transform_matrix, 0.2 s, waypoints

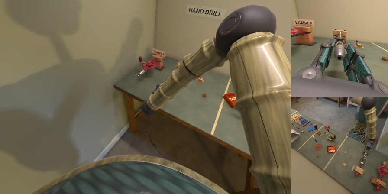R 730 189 855, 99 -11 1, -10 -98 -20, 33. Base. Camera 121 37 1389, 60 32 -73, 47 -88 0
matrix: -0.026 -0.105 0.994 0.730 -0.193 -0.975 -0.108 0.189 0.981 -0.195 0.005 0.855; gripper: 0.033
base: 0.000 0.000 0.000

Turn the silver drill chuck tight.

matrix: 0.012 -0.104 0.994 0.730 0.179 -0.978 -0.105 0.189 0.984 0.180 0.007 0.855
